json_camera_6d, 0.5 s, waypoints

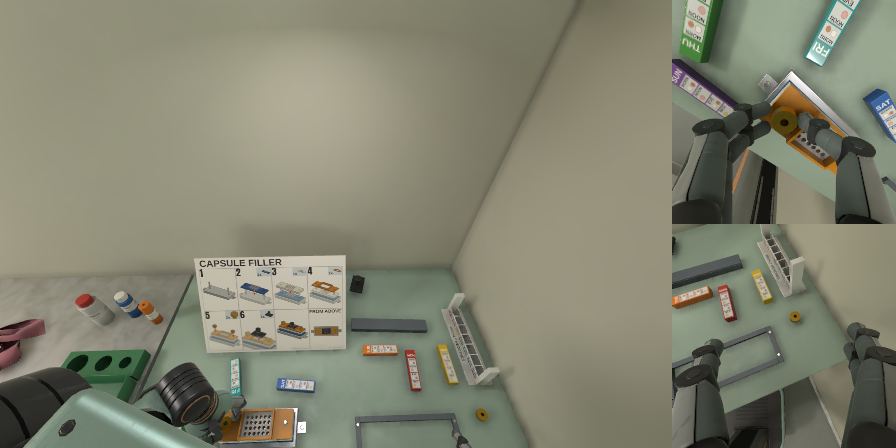R 313 440 498, 22 10 97, 95 21 -24, 126, tips 0 -75 146, 12 74 147, -12 74 147. L -255 459 601, 0 74 67, 76 -44 48, 27, tips 0 23 146, 12 -21 147, -12 -22 146. Base. Camera 823, 0 -74 -67
{"right": {"position": [0.313, 0.440, 0.498], "rotation": [0.230, -0.972, 0.054, 0.949, 0.212, -0.235], "gripper": 0.126, "thumb": [0.000, -0.075, 0.146], "index": [0.012, 0.074, 0.147], "middle": [-0.012, 0.074, 0.147]}, "left": {"position": [-0.255, 0.459, 0.601], "rotation": [-0.653, -0.510, 0.560, 0.757, -0.442, 0.481], "gripper": 0.027, "thumb": [0.000, 0.023, 0.146], "index": [0.012, -0.021, 0.147], "middle": [-0.012, -0.022, 0.146]}, "base": [0.000, 0.000, 0.000]}

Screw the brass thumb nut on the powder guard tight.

{"right": {"position": [0.313, 0.440, 0.498], "rotation": [0.230, -0.972, 0.054, 0.949, 0.212, -0.235], "gripper": 0.126, "thumb": [0.000, -0.075, 0.146], "index": [0.012, 0.074, 0.147], "middle": [-0.012, 0.074, 0.147]}, "left": {"position": [-0.254, 0.458, 0.601], "rotation": [-0.617, -0.530, 0.582, 0.787, -0.418, 0.453], "gripper": 0.016, "thumb": [0.000, 0.016, 0.146], "index": [0.012, -0.017, 0.147], "middle": [-0.012, -0.017, 0.146]}, "base": [0.000, 0.000, 0.000]}
